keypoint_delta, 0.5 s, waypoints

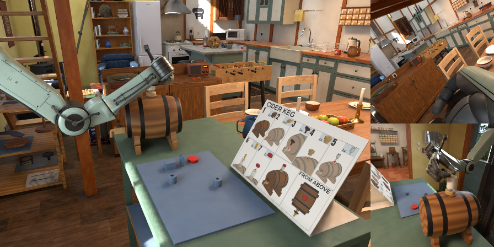R -158 249 1228, -67 42 62, 68 0 73, 13, tips 22 33 129, 23 79 131, 8 52 90, -13 48 79. Camera 569, 0 36 93, 100 1 0

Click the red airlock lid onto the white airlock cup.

R499467501497499497504499503t500498500i499502500m500500500r500500500
